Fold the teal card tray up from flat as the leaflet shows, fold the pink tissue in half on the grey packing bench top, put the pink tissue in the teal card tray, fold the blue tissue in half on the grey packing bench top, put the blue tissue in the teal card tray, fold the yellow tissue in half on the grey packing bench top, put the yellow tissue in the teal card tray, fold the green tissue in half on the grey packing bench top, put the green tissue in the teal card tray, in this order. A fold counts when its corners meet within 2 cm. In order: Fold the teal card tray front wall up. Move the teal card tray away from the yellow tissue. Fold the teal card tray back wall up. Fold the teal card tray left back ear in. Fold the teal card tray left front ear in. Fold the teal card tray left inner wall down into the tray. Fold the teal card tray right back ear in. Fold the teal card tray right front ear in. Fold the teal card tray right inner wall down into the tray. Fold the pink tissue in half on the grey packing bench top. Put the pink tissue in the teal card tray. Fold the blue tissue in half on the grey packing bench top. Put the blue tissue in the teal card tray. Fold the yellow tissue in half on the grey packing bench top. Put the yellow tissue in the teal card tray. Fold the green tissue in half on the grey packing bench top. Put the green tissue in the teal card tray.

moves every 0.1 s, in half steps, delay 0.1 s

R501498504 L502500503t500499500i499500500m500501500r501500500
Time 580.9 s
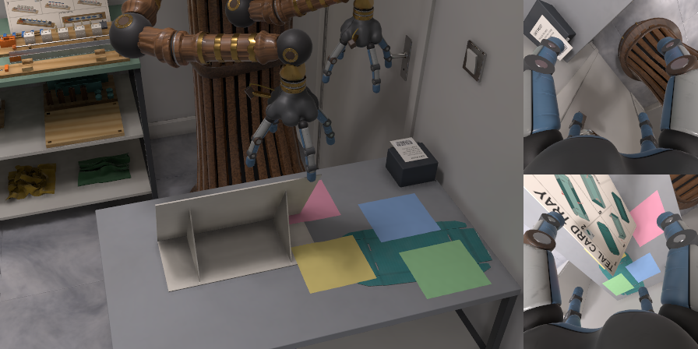C540 R514753571500600500592500540195t500390679i609500679m500609679r391500679e417692608 L569764689500600500408500460195t500610679i610500679m500390679r390500679e480731728

R480498506500516500500t500506500i494500500m500494500r506500500 Lt500494500i494500500m500506500r506500500
R447498512500540500500t500512500i489500500m500489500r511500500 Lt500489500i488500500m500512500r512500500
R425496515500554500500t500511500i489500500m500489500r511500500 L499498503t500489500i488500500m500512500r512500500
R419496517500558500500t500508500i489500500m500489500r511500500e430504526 Lt500492500i489500500m500511500r511500500
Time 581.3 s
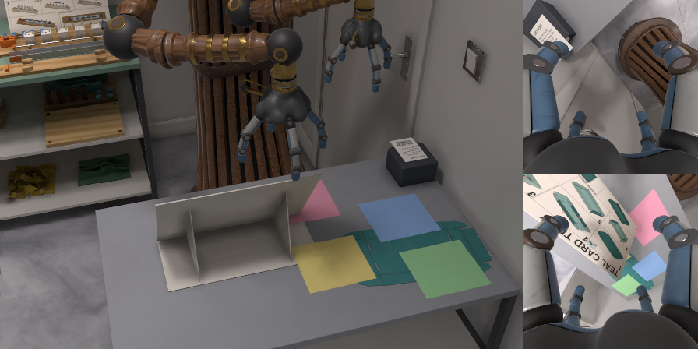C540 R506753572500600500598500521181t500400679i600500679m500600679r400500679e412694610 L570764689500600500408500460181t500601679i600500679m500400679r400500679e481731728

R420498518500558500500t500505500i489500500m500489500r511500500e428488523 Lt500494500i489500500m500511500r511500500
R422498517501558502500t500505500i489500500m500489500r511500500e434502531 Lt500495500i489500500m500511500r511500500
R424498516501558502500t500506500i489500500m500489500r511500500e436494530 Lt500494500i489500500m500511500r511500500
R424498516501558502500t500507500i489500500m500489500r511500500e433484529 Lt500493500i489500500m500511500r511500500
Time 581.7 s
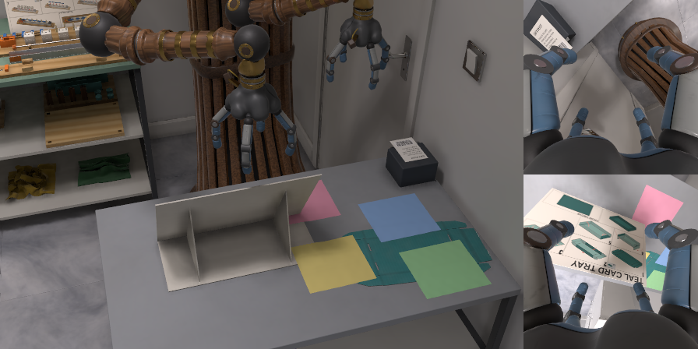C540 R489752575501600500597499477160t500408679i587500679m500587679r413500679e397696617 L569764689500600500408500460159t500592679i586500679m500414679r414500679e481731728

R421498516501556502500t500508500i489500500m500489500r511500500e437498536 Lt500492500i489500500m500511500r511500500
R422498517503556501500t500508500i489500500m500489500r511500500e436490537 L499500503t500491500i489500500m500511500r511500500
R422498517503558501500t500509500i489500500m500489500r511500500e434482538 Lt500491500i488500500m500512500r512500500
R421496516500558500500t500509500i488500500m500488500r512500500e441498545 Lt500491500i488500500m500512500r512500500
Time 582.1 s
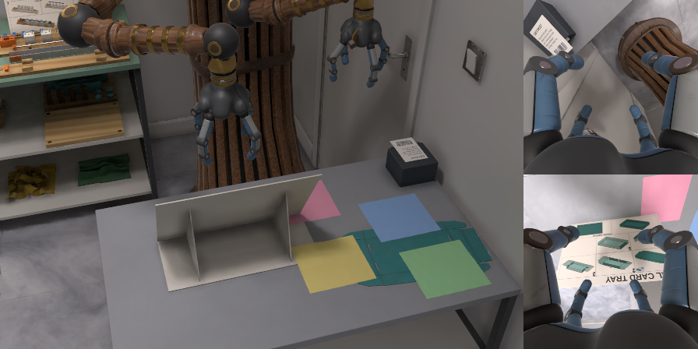C540 R474753578500600500581500442139t500417679i575500679m500575679r425500679e382694625 L569764689500600500408500460138t500583679i575500679m500425679r426500679e481731728

R443498512501542502500t500509500i488500500m500488500r512500500 Lt500491500i488500500m500512500r512500500
R476498507501518502500t500509500i488500500m500488500r512500500 Lt500491500i488500500m500512500r512500500
Rt500511500i488500500m500488500r512500500 Lt500489500i488500500m500512500r512500500
Rt500512500i487500500m500487500r513500500 Lt500488500i487500500m500513500r513500500
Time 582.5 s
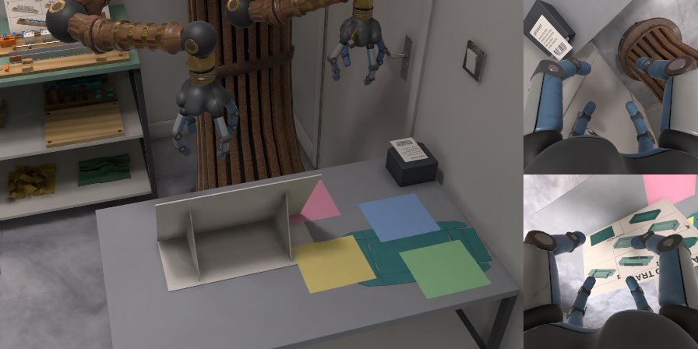C540 R461752580500600500559500419109t500430679i559500679m500559679r441500679e373694633 L569764689500600500408500460108t500569679i558500679m500442679r442500679e481732728

Rt500512500i487500500m500487500r513500500 Lt500488500i487500500m500513500r513500500
Rt500513500i487500500m500487500r513500500 Lt500487500i487500500m500513500r513500500
R499496506t500513499i487500499m500487499r513500499 Lt500487500i489500500m500511500r511500500
R500496507t500513499i494500499m500494499r506500499 L500498507t500487500i494500500m500506500r506500500
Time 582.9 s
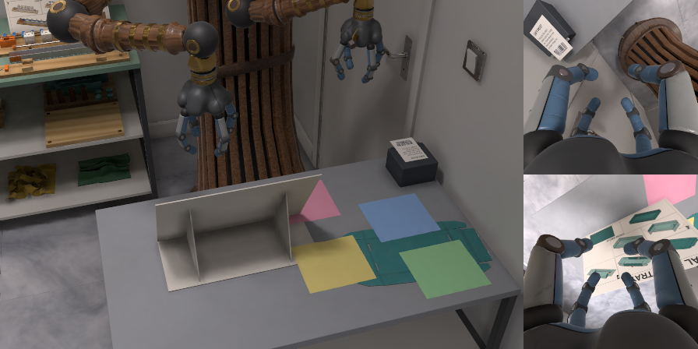C540 R461752580500600500560500420077t500447679i543500679m500543679r457500679e373694633 L569764689500600500408500460076t500553679i543500679m500458679r458500679e481732728

R502496506t500513500i494500500m500494500r506500500 Lt500487500i496500500m500504500r504500500
Rt500512500i496500500m500496500r504500500 Lt500496499i493500498m500507498r507500498
Rt500502500i495500499m500495499r505500499 Lt500490496i482500493m500518493r518500493
Rt500509496i482500493m500482493r518500493 Lt500498499i498500499m500502499r502500499
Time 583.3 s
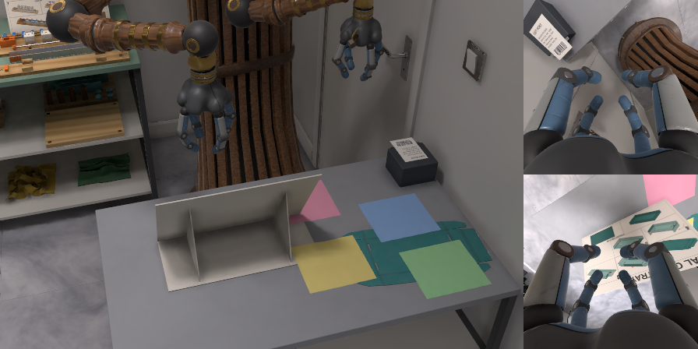C540 R461752581500600500560500420054t500462679i536500679m500536679r464500679e373694633 L569764689500600500408500460055t500540679i534500678m500466678r466500678e481732728

Rt500502499i498500499m500498499r502500499 Lt500498501i506500502m500494502r494500502
Rt500510497i490500496m500490496r510500496 B500495505
Rt500497503i509500504m500509504r491500504 B501487513
Rt500499501i501500501m500501501r499500501 B501478522
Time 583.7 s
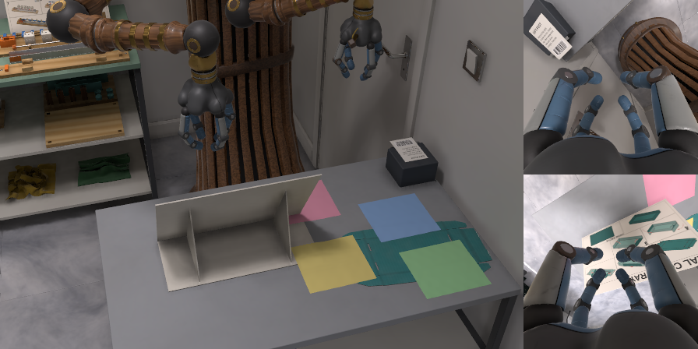C540 R462752580500600500560500420041t500467677i527500676m500527676r473500676e373694632 L569764689500600500409500459053t500537679i535500678m500465678r465500678e480732727

Rt500497502i508500503m500508503r492500503 B502470529
Lm500499500r499500500 B503463536
B503457542
B503453547
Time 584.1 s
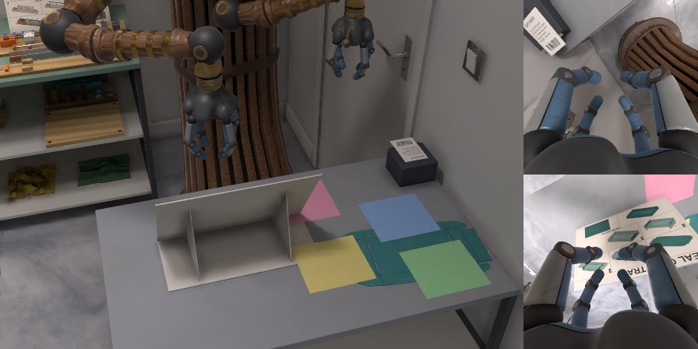C540 R466752571500600500568500427048t500466679i533500678m500533678r467500678e372694617 L562764691500600500413500450055t500537679i537500679m500463679r463500679e471731721

B504450550
B505448551
B505449551
B504451549
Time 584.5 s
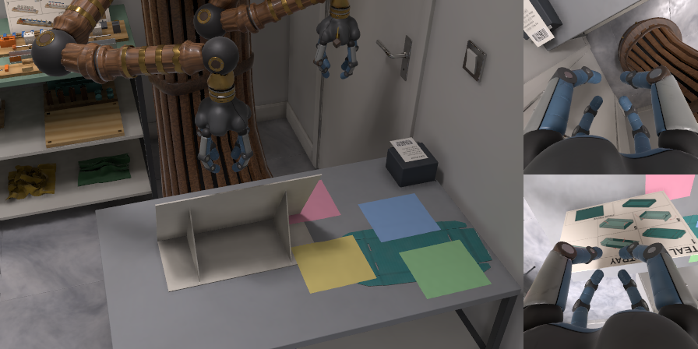C540 R475752559500600500578500438049t500466679i534500679m500534679r466500679e375694590 L551764691500600500422500438055t500537679i537500679m500463679r463500679e457731708

B504455545
B503460540
B502467533
B501474526
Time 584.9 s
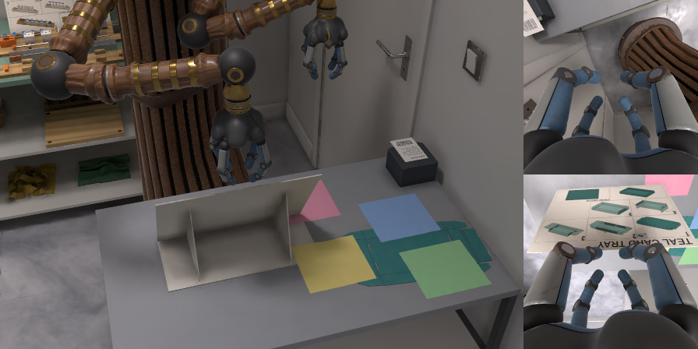C540 R483752549500600500585500448049t500466679i534500679m500534679r466500679e381694565 L543764690500600500430500429055t500537679i537500679m500463679r463500679e447732694

B501483518
B501492509
hold
hold
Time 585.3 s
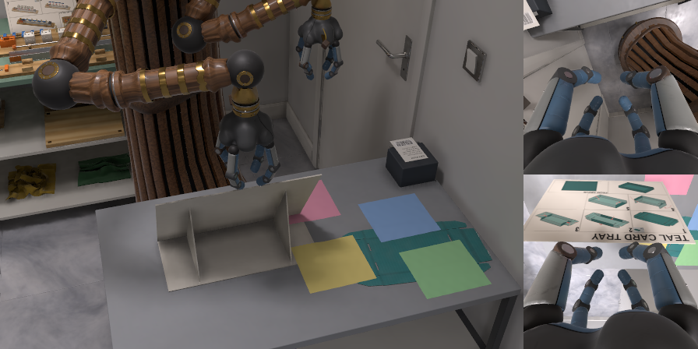C540 R487752546500600500588500453049t500466679i534500679m500534679r466500679e385694556 L539764690500600500434500425055t500537679i537500679m500463679r463500679e443732688

hold
hold
hold
hold
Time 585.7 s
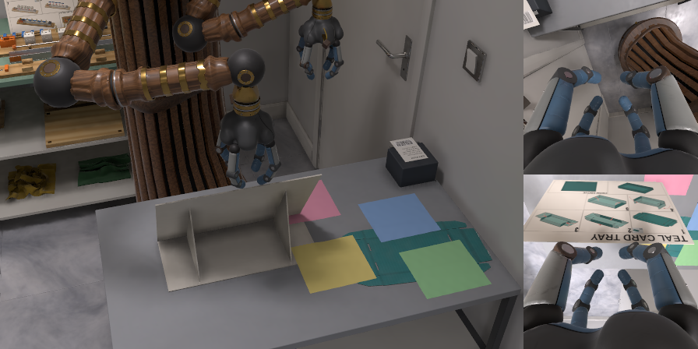C540 R488752546500600500588500453049t500466679i534500679m500534679r466500679e385694556 L540764690500600500434500425055t500537679i537500679m500463679r463500679e443732688

hold
hold
R488524503500502500500
R476550504500504500500
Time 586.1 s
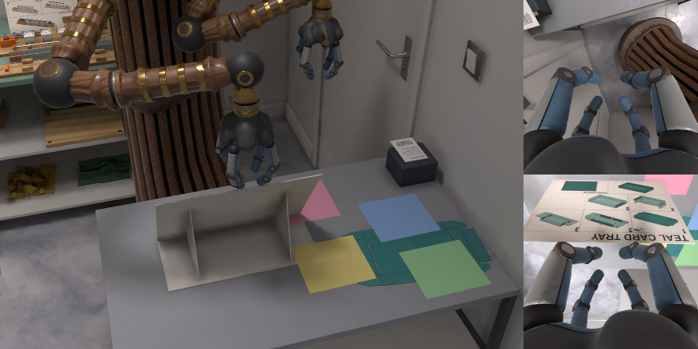C540 R487753546500600500588500453049t500466679i534500679m500534679r466500679e385694556 L539764690500600500434500425055t500537679i537500679m500463679r463500679e443732688

R477558516
R485554527
R493550532
R495542528t500503500i498500500m500498500r502500500e490520514
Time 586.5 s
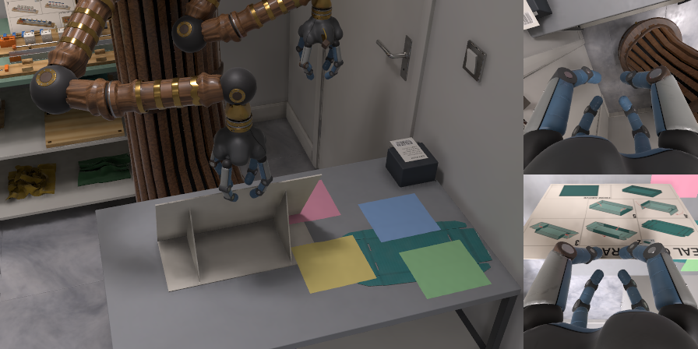C540 R483766550500600500587500451049t500466679i534500679m500534679r466500679e380701561 L539764690500600500434500425055t500537679i537500679m500463679r463500679e443731688

R495536525t500505500i496500500m500496500r504500500e492514510
R494528519t500505500i496500500m500496500r504500500
R496514512t500505500i496500500m500496500r504500500
Rt500505500i495500500m500496500r504500500
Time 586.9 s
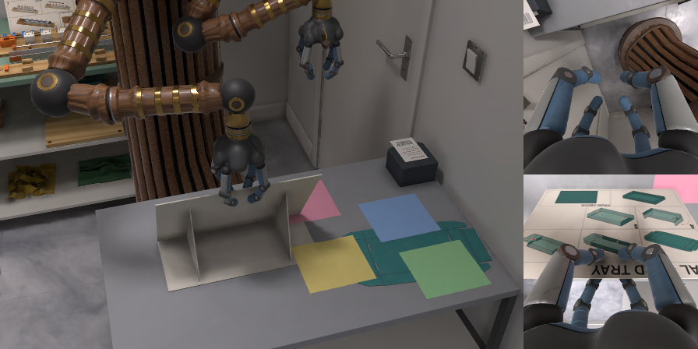C540 R482773554500600500587500451041t500470679i531500679m500531679r469500679e379705564 L540764690500600500434500425055t500537679i537500679m500463679r463500679e443732688

Rt500505500m500495500r505500500
R499498503t500505500i495500500m500495500r505500500
Rt500505500i495500500m500495500r505500500
Rt500505500i495500500m500495500r505500500
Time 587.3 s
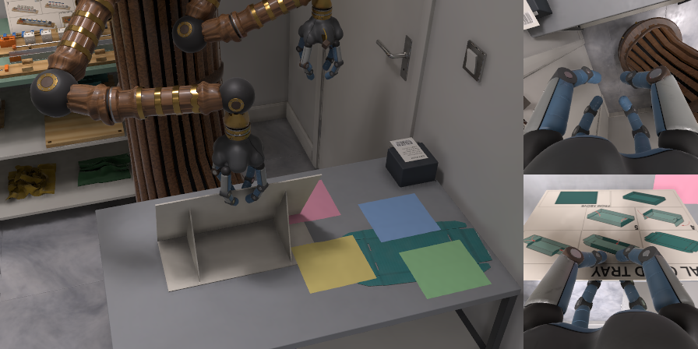C540 R482773554500600500587500451030t500476679i526500679m500526679r474500679e379706564 L539764690500600500434500425055t500537679i537500679m500463679r463500679e443732688

Rt500500499i495500500m500495500r505500500
Rt500499500i501500500m500495500r505500500
Ri501500500m500495500r505500500
Rm500495500r505500500
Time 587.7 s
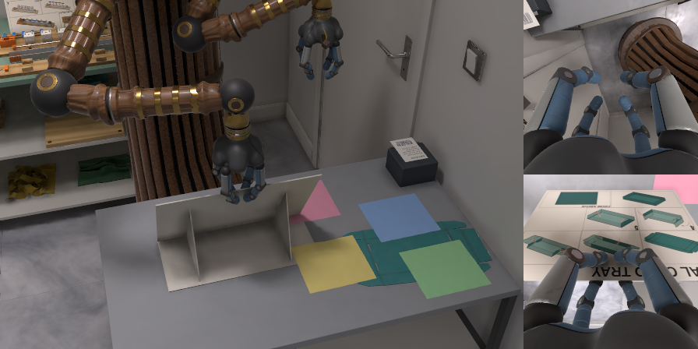C540 R482773554500600500587500451022t500478679i523500679m500520679r480500679e379706564 L539764690500600500434500425055t500537679i537500679m500463679r463500679e443732688

Rm500494500r506500500
Rm500494500r506500500
Rm500494500r506500500
Rm500494500r506500500
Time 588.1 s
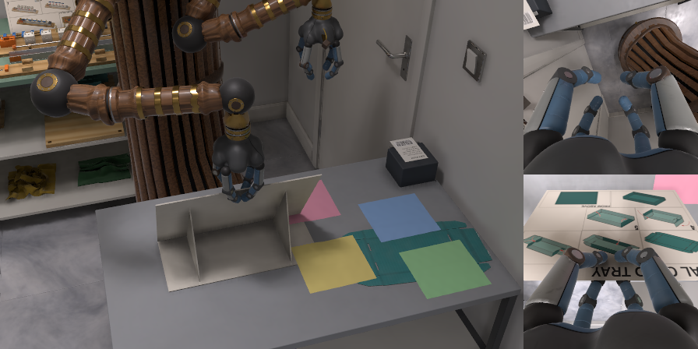C540 R482773554500600500587500451017t500478679i523500679m500514679r486500679e379706564 L539764690500600500434500425055t500537679i537500679m500463679r463500679e443732688

Rm500493499r507500499
Rt500506497i491500496m500490494r510500494
R499496506t500516491i477501487m500476483r524500483
R496490519t500524486i466502478m499467474r533501474
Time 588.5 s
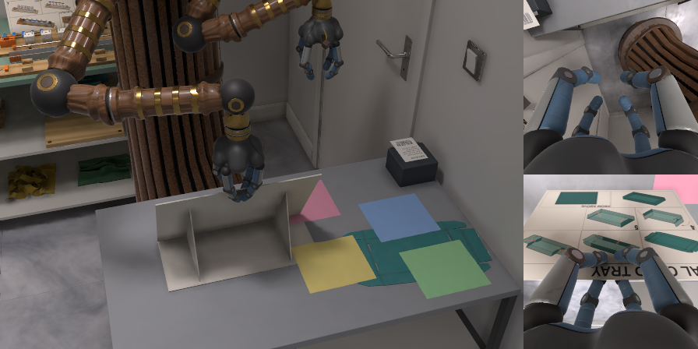C540 R482773554500600501587501451012t500479679i523498679m501510680r490499680e379706564 L539764690500600500434500425055t500537679i537500679m500463679r463500679e443732688

R492482530t500518490i476504486m499473481r526501481
R489486522t500518489i482508489m499469476r530500477
R487494506t500519488i482510489m499465472r534499473
R481498496t500521486i479510486m498462468r537499469
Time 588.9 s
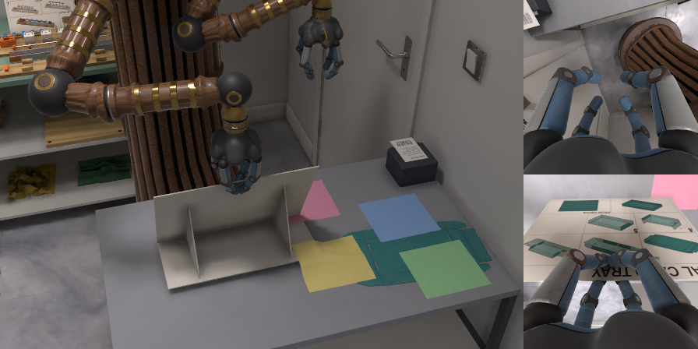C540 R480771558500600501587501451007t500484677i512494674m501510679r491500679e377706565 L539764690500600500434500425055t500537679i537500679m500463679r463500679e443732688

R475498493i479511486m498463470r536499471
R473498492
R471498493i480512487m497463470
R471500493
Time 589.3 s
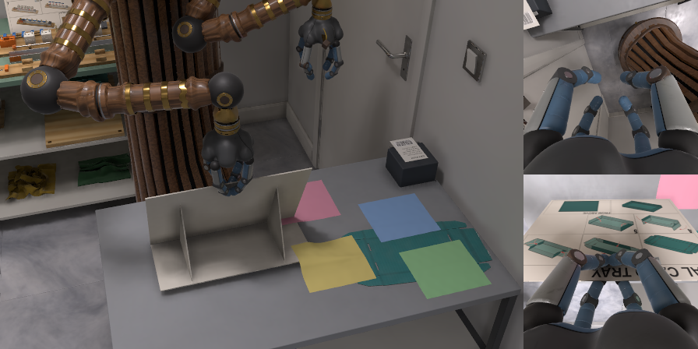C540 R475771556500600501587501451006t500484676i512495673m500510679r491500679e373705566 L539764690500600500434500425055t500537679i537500679m500463679r463500679e443732688

R471500493t499520487i480513487m497463469r537498470
R471498493
R473498492t499519487i481514487r537498469
R473498492t499519487i482515488m497462468
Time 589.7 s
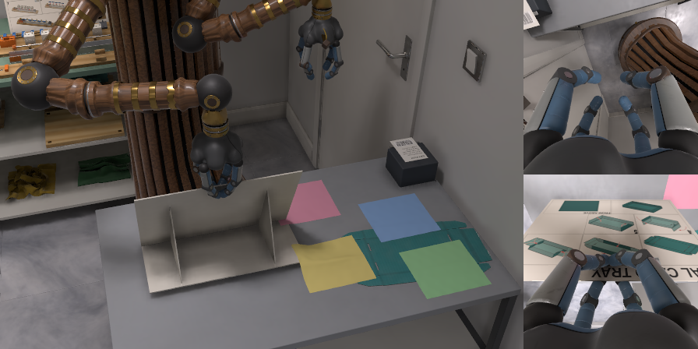C540 R469771554500600501587501451006t500485676i512495674m500510679r490500679e367704569 L539764690500600500434500425055t500537679i537500679m500463679r463500679e443732688

R471500493e472488509
R471500493t499519488i482516489r537497469
R473498492t499518488i483517489m496461468
R479498495t499518488r538497468
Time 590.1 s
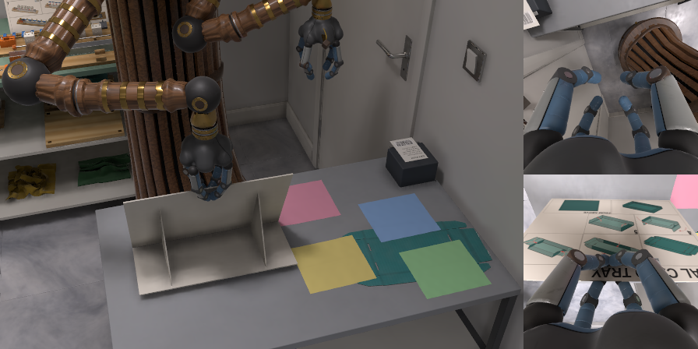C540 R463771552500600501587501451006t500485676i512495674m500510679r490501679e362702571 L539764690500600500434500425055t500537679i537500679m500463679r463500679e443732688

R486498497t499518488i484518489m496461467
R493500500t499518488
Rt498518488i485519490r538496468
Rt498517488i485520490r538496467
